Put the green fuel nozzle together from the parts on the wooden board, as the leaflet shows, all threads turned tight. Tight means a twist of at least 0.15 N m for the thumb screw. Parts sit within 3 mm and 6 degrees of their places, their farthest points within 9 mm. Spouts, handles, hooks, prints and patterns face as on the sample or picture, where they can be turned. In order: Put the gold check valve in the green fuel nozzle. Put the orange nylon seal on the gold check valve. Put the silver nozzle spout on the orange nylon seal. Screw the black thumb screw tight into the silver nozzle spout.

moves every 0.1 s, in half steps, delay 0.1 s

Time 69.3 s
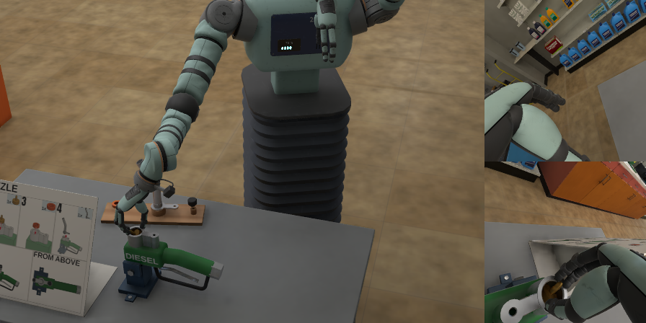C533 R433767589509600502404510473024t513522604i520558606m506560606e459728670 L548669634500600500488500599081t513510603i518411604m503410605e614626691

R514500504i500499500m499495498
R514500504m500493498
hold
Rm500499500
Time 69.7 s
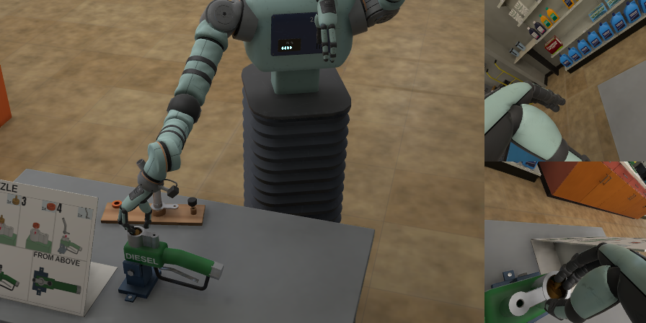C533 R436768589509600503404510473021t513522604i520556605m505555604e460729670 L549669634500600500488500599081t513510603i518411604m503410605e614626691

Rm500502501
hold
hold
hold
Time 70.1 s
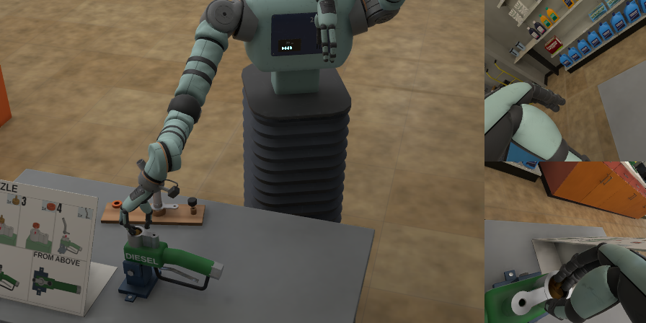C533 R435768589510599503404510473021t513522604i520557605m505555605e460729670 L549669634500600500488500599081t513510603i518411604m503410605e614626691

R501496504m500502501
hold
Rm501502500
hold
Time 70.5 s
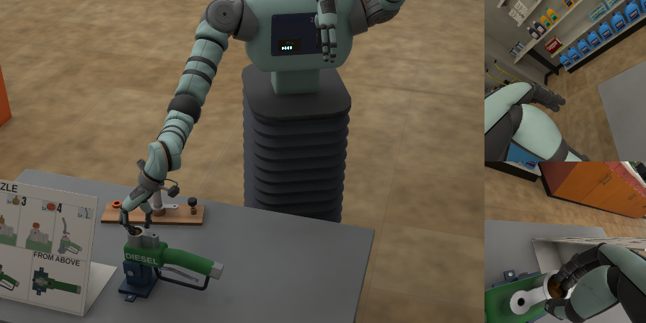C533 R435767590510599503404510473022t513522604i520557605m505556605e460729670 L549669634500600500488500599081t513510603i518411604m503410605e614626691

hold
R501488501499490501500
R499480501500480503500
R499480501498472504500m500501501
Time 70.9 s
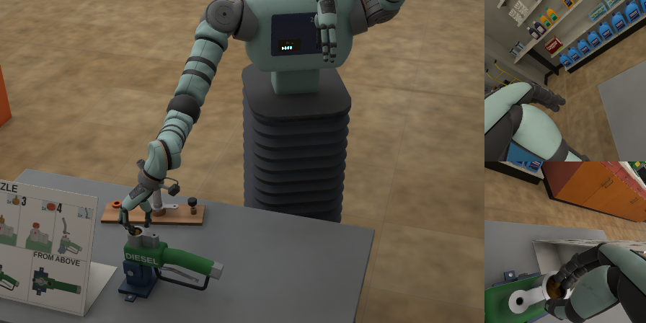C533 R435766590508600503406509466022t513522604i520557605m506558605e458730671 L549669634500600500488500599081t513510603i518411604m503410605e614626691

R501482501498468504500m499499500
R500484503498468504500
R500486503497470503500e472502517
R503490503497482503500
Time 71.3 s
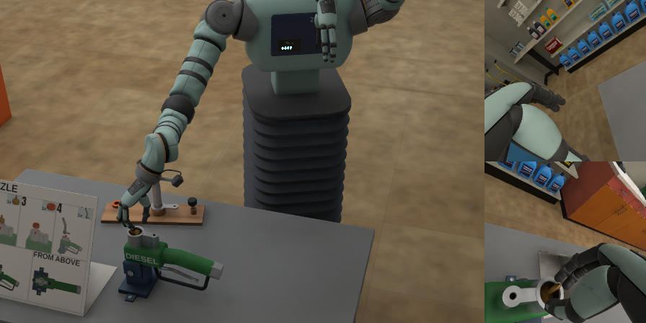C533 R434763589505600503417506445022t513522604i520557605m505557605e453732675 L549669634500600500488500599081t513510603i518411604m503410605e614626691

hold
hold
hold
hold
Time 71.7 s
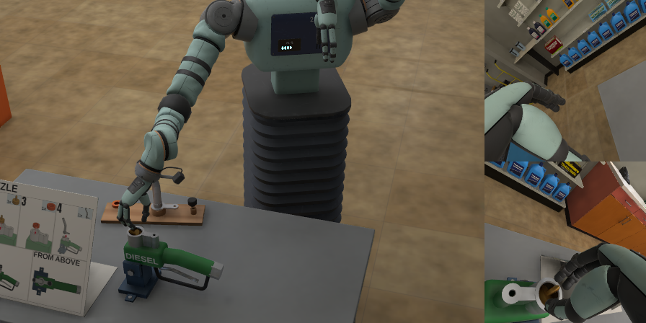C533 R435763589504600503418505443022t513522604i520557605m505557605e452732676 L549669634500600500488500599081t513510603i518411604m503410605e614626691

Rt500499500i500502500m500499500
Rt500492502i499510502m500494497
Rt499481502i497521502m499482481
Rt500473499i496527499m500481467
Rt501475497i494522496m500488464
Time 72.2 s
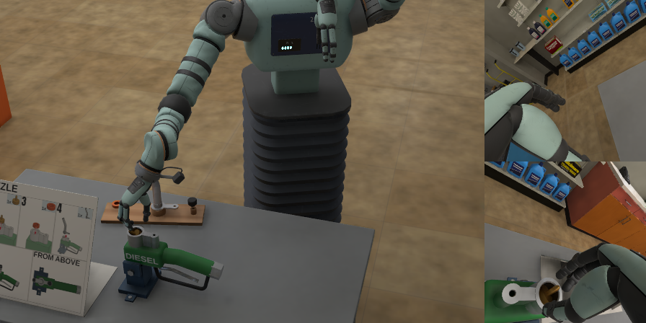C533 R435763589504600503418505443035t512510607i519572608m505544594e452732676 L549669634500600500488500599081t513510603i518411604m503410605e614626691

Rt501484497m500498479
Rm501499491
Rm500500496
hold
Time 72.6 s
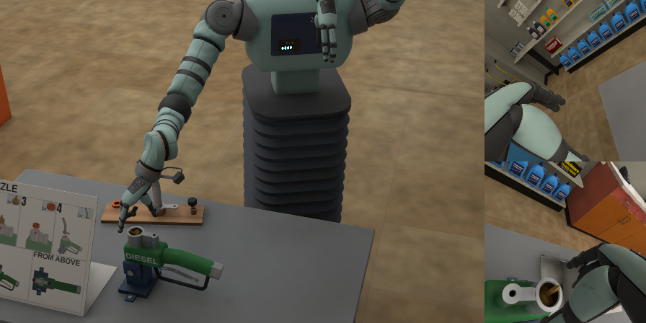C533 R435763589504600503418505443060t513490603i514589604m505537565e452732676 L549669634500600500488500599081t513510603i518411604m503410605e614626691

Rm500500498
hold
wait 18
R499498501500486500500t499502501i499492502
R496498501499474501500t499508501i499486502
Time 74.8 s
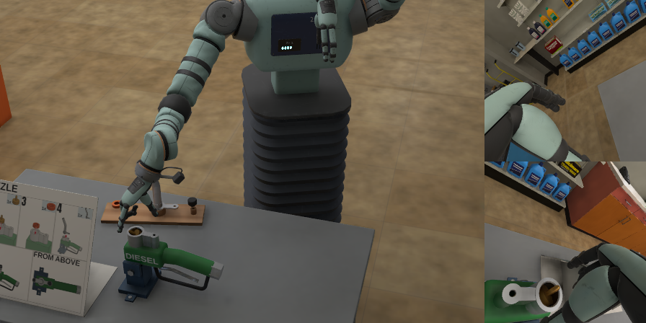C533 R435763589504600503418505443060t513490603i513589604m505536563e452732676 L549669634500600500488500599081t513510603i518411604m503410605e614626691

R494498503499468501500t500511501i500484501
R497500503499464501500t500511501i500488500
R499498501497462500500t500509501i500489500
R499498501497462500500t500506499i500488500
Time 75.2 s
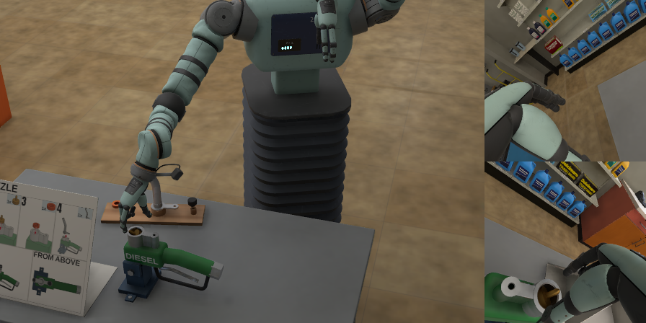C533 R433764589502600503436504423040t513501606i513571605m505536563e446732680 L549669634500600500488500599081t513510603i518411604m503410605e614626691

R499498501497464500500t500503498i500488500
R497500503500464500500t500506499i500488500
R497498503499462501500t500509500i500494500
R499498501497462500500t500511500i500494500
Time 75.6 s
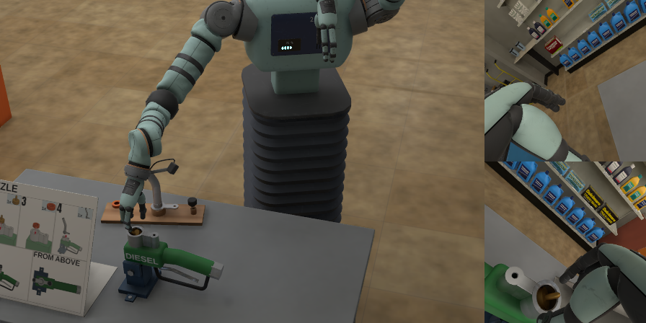C533 R433764589502600503457503410028t513507605i513559606m505536563e443731682 L549669634500600500488500599081t513510603i518411604m503410605e614626691

R499498501497462500500t500511500
R499498501499464501500t500511500
R497498503499464501500t500501499i500497499
R499498501499462499500t501505499i501494498m500500498
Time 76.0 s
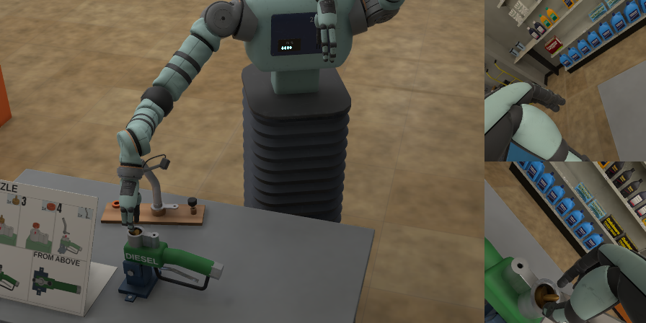C533 R432765589500600501484501401013t513519605i513553606m505536563e439730684 L549669634500600500488500599081t513510603i518411604m503410605e614626691

R499500501499462499500t500504500i500501500m500501500
R497498503499464501500t500503500i500499500m500501500
R497498503499466501500t500505499i500496499m500500498
R497500503499470501500t500501500i500502500m500500501
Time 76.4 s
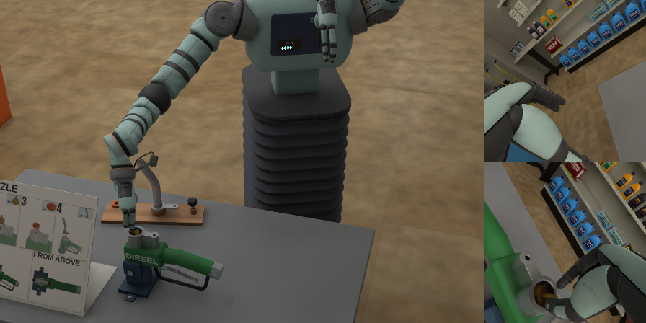C533 R431766589500600501513501401008t513523604i513552605m505537562e438727683 L549669634500600500488500599081t513510603i518411604m503410605e614626691

R499498501499482501500t500502500i500499500m500499500
R501496501i499504501m500500501
hold
hold
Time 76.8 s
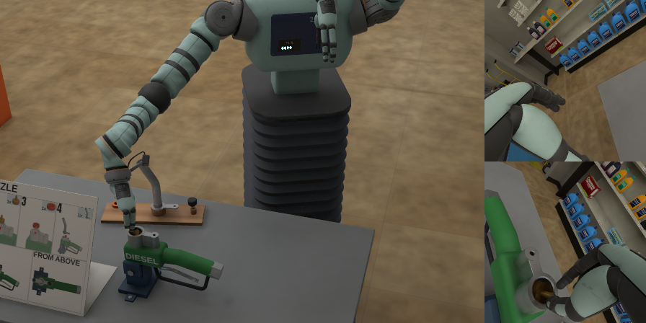C533 R430766588500600500527500404006t513526604i513552605m505537562e438725681 L549669634500600500488500599081t513510603i518411604m503410605e614626691

R503502503496500498500
R501508504490500498500
R501506504490500498500
R503504506493500498500
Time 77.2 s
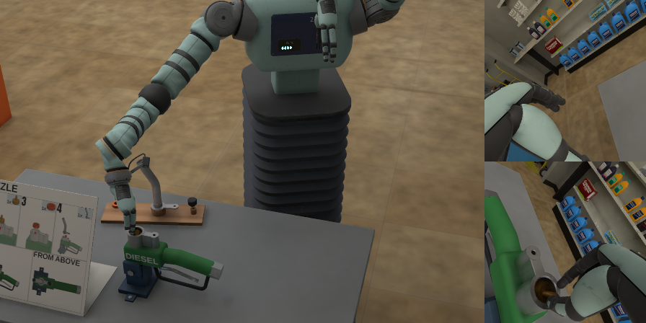C533 R430768588501600495527495404006t513526604i513552605m505537562e438728683 L549669634500600500488500599081t513510603i518411604m503410605e614626691

Rt500499500
hold
Rt500498501
hold
Rt500500501i500498500
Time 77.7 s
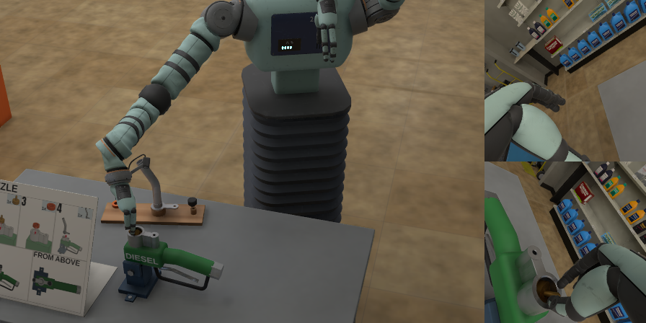C533 R431768588502600493527493404006t512526604i513552605m505537562e438728684 L549669634500600500488500599081t513510603i518411604m503410605e614626691

Rt500504500i500496500
Ri500496500
Rt500505500i500495500
Ri500495500
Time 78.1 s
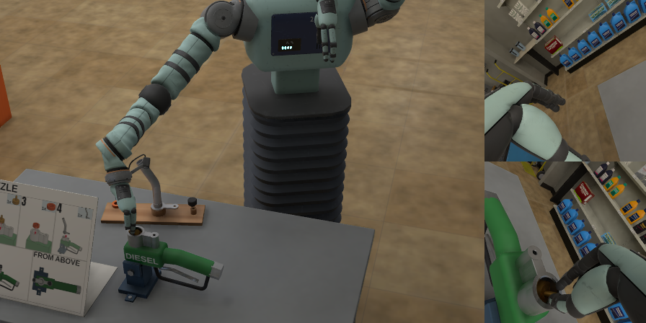C533 R431768589502600493527493404000t513531604i513548605m505537562e438728684 L549669634500600500488500599081t513510603i518411604m503410605e614626691

Rt500503500i501495500
Rt500499500
Rt500504499i501496498
Rt500506498i501494497m500500498
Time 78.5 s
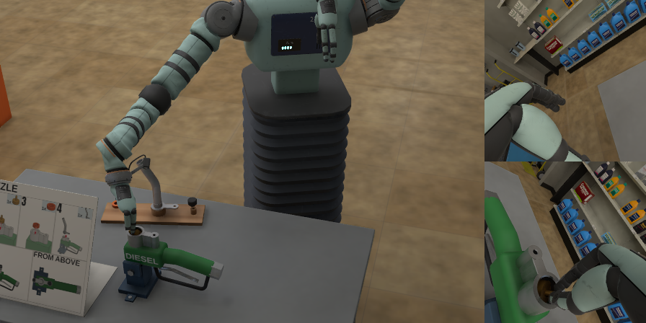C533 R431768589502600493527493404000t513532604i514544606m505537562e438728684 L549669634500600500488500599081t513510603i518411604m503410605e614626691

Rm500500497
Rt500507498
Rt500505499i500496499m500500497
hold
Rm500500498
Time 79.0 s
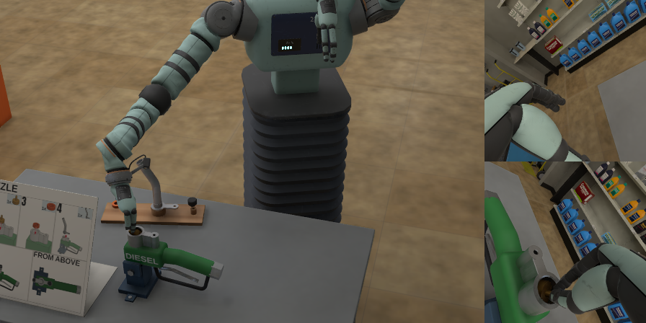C533 R431768589502600493527493404000t513534604i514543605m505537558e438728684 L549669634500600500488500599081t513510603i518411604m503410605e614626691

R500494500t500505498i501495498
R499490499503500500500t500506498m500500499
R494488500507500502500
R492488500507500502500i501495498
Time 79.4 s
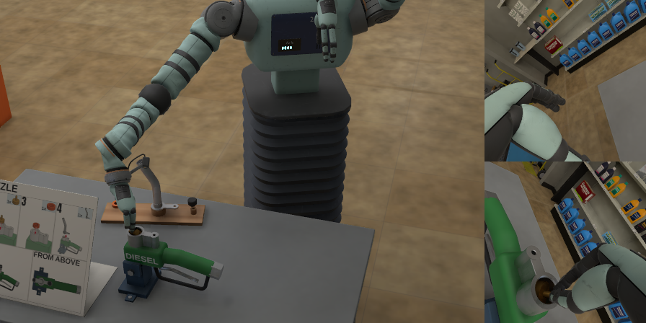C533 R430767588501600496527496404000t513534604i514542605m505537557e438727683 L549669634500600500488500599081t513510603i518411604m503410605e614626691

R490490498506500503500t500507498i501494498m500500499
R490494498506500503500m500500498
R493498498t501508497i501493497m500500498
R496500501t501509496i501491496m500500498
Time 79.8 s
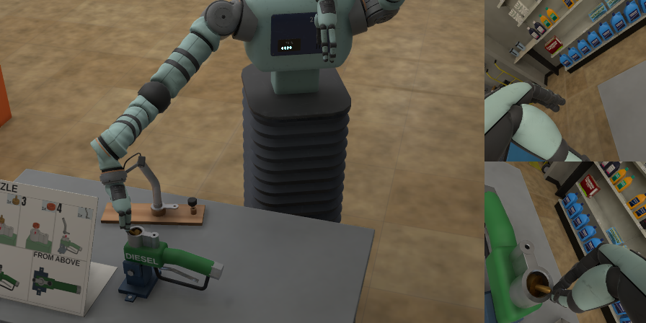C533 R427767587500600500527500404000t513534604i514542605m505537555e439724679 L549669634500600500488500599081t513510603i518411604m503410605e614626691

Rm500501498
hold
Rt501509497
R503498503t501504499i501496499m500500498
R504500504t500502500i500499500m500499500
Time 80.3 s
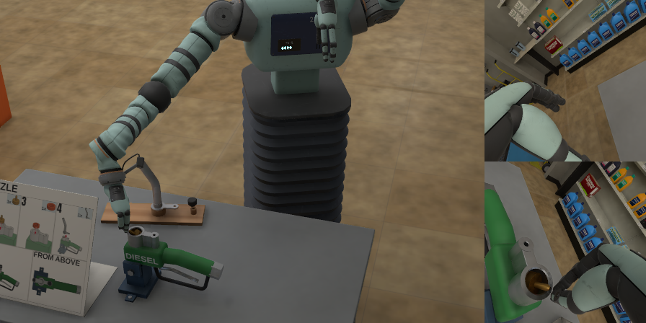C533 R427767587500600500527500404000t512534604i514542605m505538553e439724679 L549669634500600500488500599081t513510603i518411604m503410605e614626691

R504500504m500499502
R504498504t500502499m500499503
R506498503m500500503
R507498505m500500502
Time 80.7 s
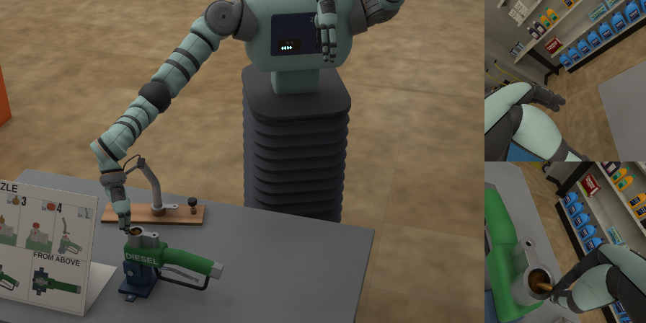C533 R427768588499600500527500404000t512533604i514543605m505537555e439724680 L549669634500600500488500599081t513510603i518411604m503410605e614626691

R507498505t501503499
R508498503i501497499m500500501
R510498505
R511498506
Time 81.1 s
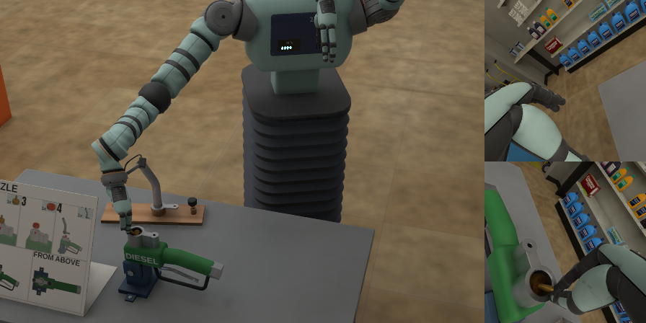C533 R428768588500600500527500404000t513534604i514544605m505537557e439725680 L549669634500600500488500599081t513510603i518411604m503410605e614626691

R511498506t501505499i501494498m500500501
R510498508t501505499i501493498
R508500506m500500499
Rm500500499
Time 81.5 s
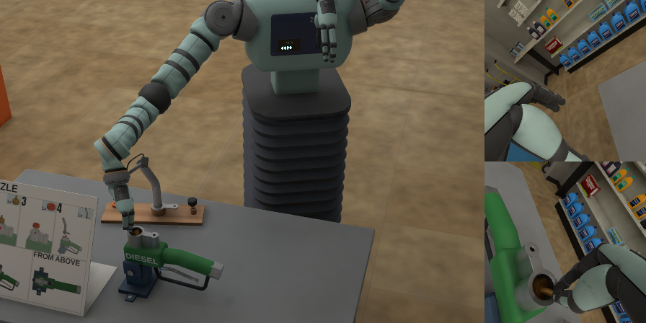C533 R429767588499600499527500404000t511536603i514543605m505537557e439725681 L549669634500600500488500599081t513510603i518411604m503410605e614626691

Rt502506498i501493497
Rt502507498i501491497m500500499
Rt503508497m500500498
R501494504500500503500t503509497i502489496m500500499
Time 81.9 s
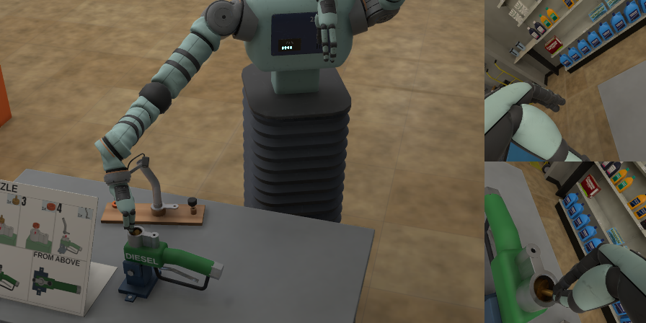C533 R430767588500600499527500404000t511535604i514542605m505537556e439725681 L549669634500600500488500599081t513510603i518411604m503410605e614626691

R504486504500500506500t503511496i502488495m500500501
R506480503498500513500t503513495i502487494m500500502
R507478505495500521500t504514495i502486494
R511478506493500522500t505515494i503485493
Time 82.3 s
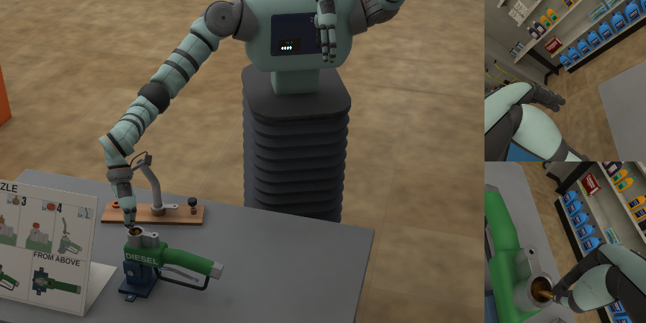C533 R430765588490599498527500404000t509536603i515541605m505537557e437727683 L549669634500600500488500599081t513510603i518411604m503410605e614626691

R512478508493500519500t505515494
R508486506496500514500
R504492502t506516494i503485493
Rt507517493i503484492
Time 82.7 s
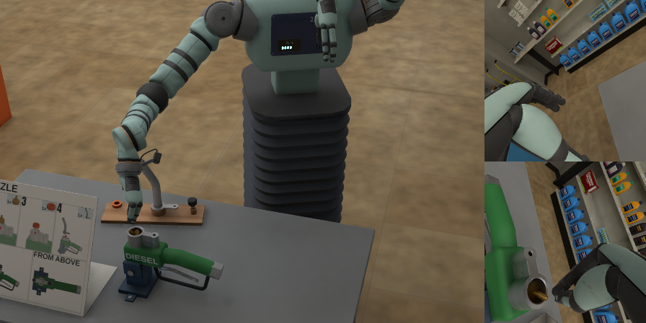C533 R431762589480598495527500404000t507538603i515539604m505537557e436728685 L549669634500600500488500599081t513510603i518411604m503410605e614626691

Rt505505499i501495498m500500498
Rt505497502i500505502
Rt504497501i500506502m500500499
Rt502491502i499514503m500500501
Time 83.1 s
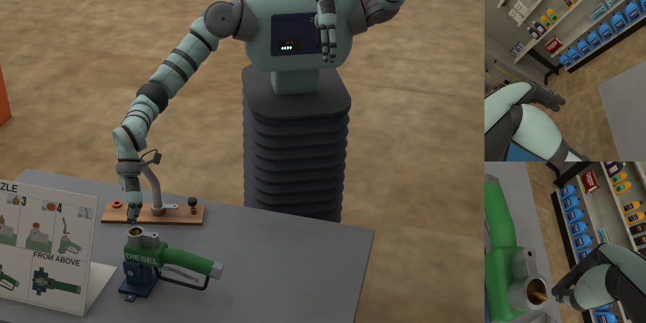C533 R431762589480598495527500404000t507537603i515541605m505537555e436728685 L549669634500600500488500599081t513510603i518411604m503410605e614626691

Rt503478503i498526503m500500503
Rt499463501i498542500m500500505
Rt503463499i499540497m500500505
Rt503470497m500500504
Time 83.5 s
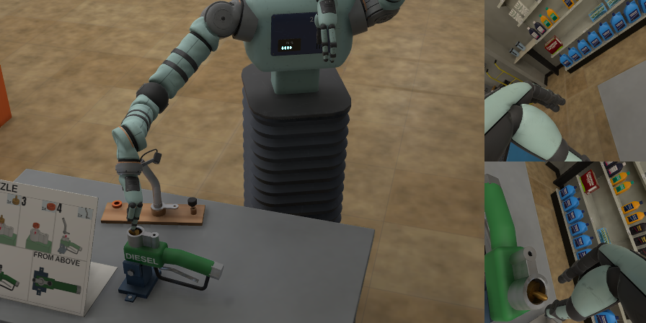C533 R431762589480598495527500404038t508506606i513576607m505537560e436728685 L549669634500600500488500599081t513510603i518411604m503410605e614626691

hold
hold
Rt501498500
R503496503497500503500t501503501i499496501
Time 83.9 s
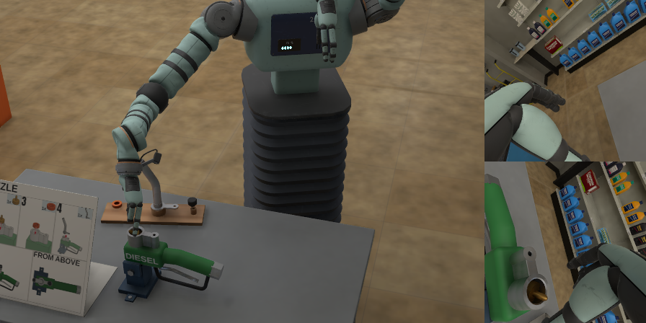C533 R431762589480598495527500404061t512489603i513589604m505537562e436728685 L549669634500600500488500599081t513510603i518411604m503410605e614626691

R503500503497500511500t501509501i499491499
R504502504496500520500t500511497i499489496
R506504503493500525500t500512492i500488489
R506502503492500526500t500511487i500489488
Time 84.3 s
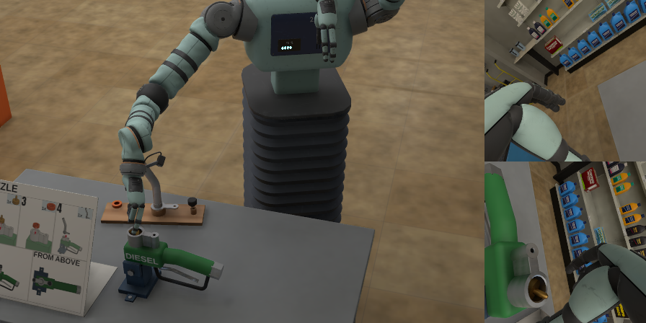C533 R431763589470595492527500404045t513499603i512577602m505537562e436729686 L549669634500600500488500599081t513510603i518411604m503410605e614626691

R506502503493500525500t501510489i501490491
R503502503493500519500t501511493i501490496
R503500503497500511500t500510497i501491499
Rt500510499i501489500
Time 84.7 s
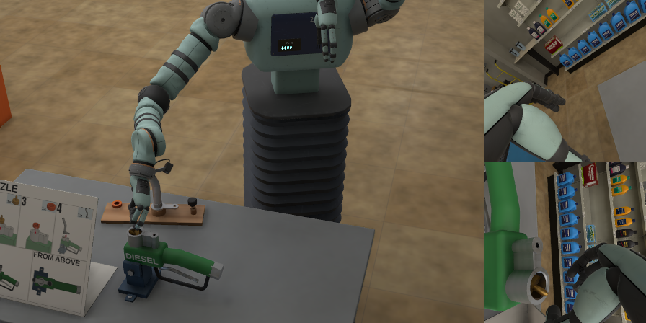C533 R431764589455588487526500404023t514514591i514562592m505537562e437732689 L549669634500600500488500599081t513510603i518411604m503410605e614626691

Rt501510500i501495500
Ri501495500
Rt501505500
Rt500498499i501495498
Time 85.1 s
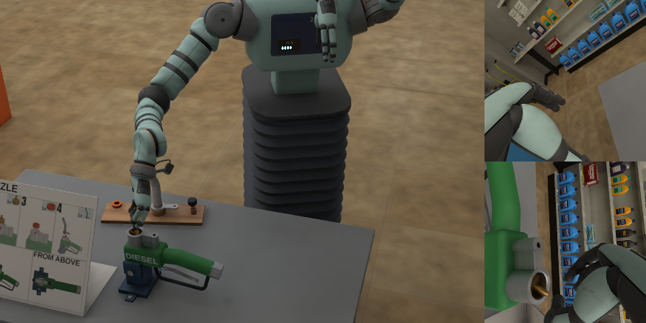C533 R431764589454588487526500404009t514524591i515555592m505537562e437732689 L549669634500600500488500599081t513510603i518411604m503410605e614626691

Rt500504497i502489495m500500498
R501498501t500499500i500498500m500500501
R499504501498500504500t500502501i499499502m500500501
R496510501497502508500t500502501i499502503
